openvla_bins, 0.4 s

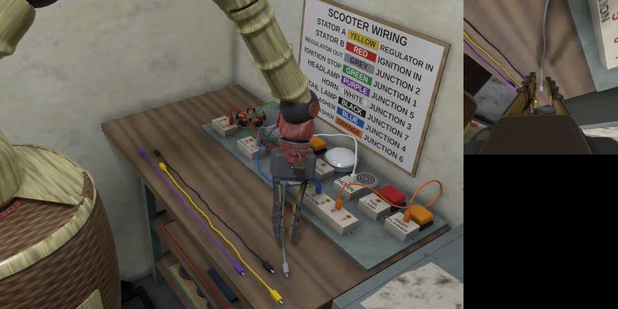R 121 164 1078, -8 96 26, 100 6 8, 21. Base. Camera 806, 0 -83 -56

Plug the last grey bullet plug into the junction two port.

129 146 118 128 135 132 41 128 128 128
